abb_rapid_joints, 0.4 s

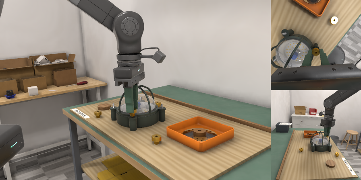R joints -16 38 89 0 52 31, 543 66 80, 0 0 -100, -27 -96 0, 23. Torso joints 413. Camera 616 -608 298, -9 97 -24, 100 8 -5
MoveAbsJ [-15.5,38.2,89.3,0.0,52.5,31.0], vmax, fine, tool0;
g_MoveTo 23.0;
Set_torso [413.4];

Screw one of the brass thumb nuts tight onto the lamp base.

MoveAbsJ [-15.5,38.2,89.3,0.1,52.5,85.5], vmax, fine, tool0;
g_MoveTo 0.0;
